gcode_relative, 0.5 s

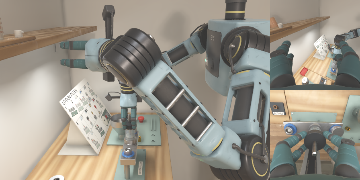R 420 -26 197, 0 0 -100, 4 -100 0, 36, tips 19 -26 130, 19 26 130, -19 27 130, -19 -27 130. L 461 310 532, 48 -87 -10, -88 -48 -9, 112, tips 19 66 131, 19 -66 131, -19 -66 131, -19 66 131. Base. Camera 323 864 619, 8 -95 -30, -100 -7 -3

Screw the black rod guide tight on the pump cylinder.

T1 G91 G1 X1.1 Y0.1 Z-0.1 A0.2 B-0.3 C37.8 S43.3
T1 M100 (thumb) 0.2 -9.4 1.2
T1 M100 (index) 1.0 11.8 2.0
T1 M100 (middle) 1.0 11.7 2.0
T1 M100 (ring) 1.0 -12.2 2.1
